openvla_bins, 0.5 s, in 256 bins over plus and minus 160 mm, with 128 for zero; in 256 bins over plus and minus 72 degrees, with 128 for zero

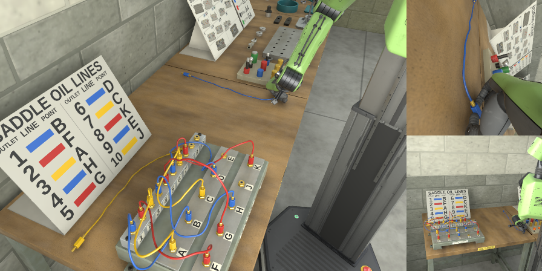R 310 -150 1267, 44 45 78, -52 -57 63, 3, tips 18 33 105, 18 60 106, 6 43 68, -10 41 61. Base. Camera 706, 3 -76 -65

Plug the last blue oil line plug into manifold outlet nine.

129 126 127 142 146 111 9 128 128 128 128 128 128 128 128 128 128 128 128 128 128 128
